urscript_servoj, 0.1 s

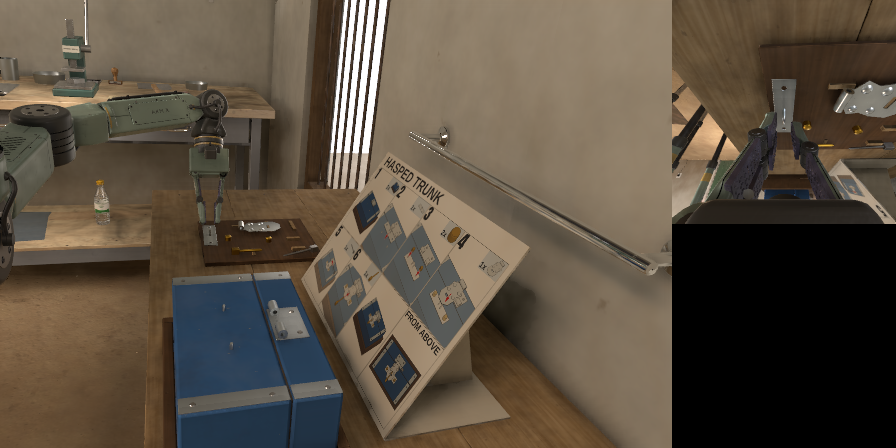R joints -89 96 90 60 -120 -107 -63, 558 447 854, -2 -47 -88, 100 -4 0, 18. Torso joints 593. Base. Camera 463 -650 1298, 31 87 -38, 95 -30 10
servoj([-1.5585, 1.6774, 1.5737, 1.0477, -2.1005, -1.8667, -1.1046])
rq_move(218)
set_torso([0.593])
set_base([0.000, 0.000, 0.0000])

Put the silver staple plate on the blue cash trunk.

servoj([-1.5617, 1.6778, 1.6041, 1.0564, -2.1118, -1.8399, -1.0955])
